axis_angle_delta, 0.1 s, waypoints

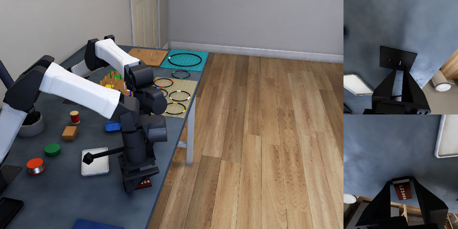R 444 -225 13, 8 4 -100, -46 89 -1, 58. L 449 -9 18, 0 -17 -99, 100 -4 0, 18. Camera 696 -884 690, -15 83 -53, 98 18 0

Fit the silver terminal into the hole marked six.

right rotation: 0.45 -0.77 -0.46 0.4; gripper: 5.9
left position: -0.1 0.0 0.0; rotation: 0.64 0.77 0.00 0.6
